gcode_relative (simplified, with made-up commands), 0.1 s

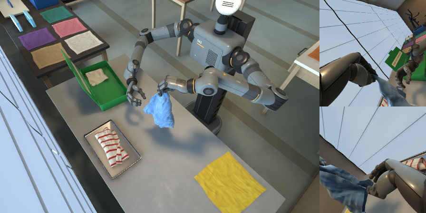R 625 -14 224, -18 98 -10, 98 18 0, 20, tips 17 30 123, 25 66 124, 6 66 124, -14 66 121. L 596 124 402, 36 -45 -82, -51 64 -57, 0, tips 12 -43 123, 23 -46 123, 6 -52 126, -13 -48 121. Base. Camera 1023 589 1106, -40 -45 -80, -77 64 3

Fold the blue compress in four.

T1 G91 G1 X-0.6 Y5.8 Z-0.4 A0.3 B0.0 C0.6 S8.2
T1 M100 (thumb) 0.1 -1.8 0.3
T1 M100 (index) 0.0 1.1 0.0
